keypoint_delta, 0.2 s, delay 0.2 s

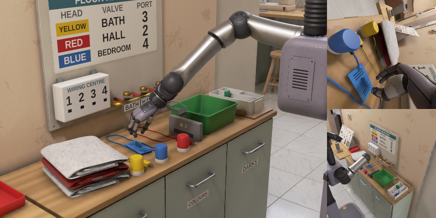R -89 563 1402, -24 91 34, -81 0 -58, 18, tips 12 24 105, 20 55 106, 5 55 105, -9 34 55. Base. Camera 619, 0 32 95, 100 1 0

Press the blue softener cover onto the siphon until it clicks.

R499503499503499503496499497t500500500i500500500m500500500
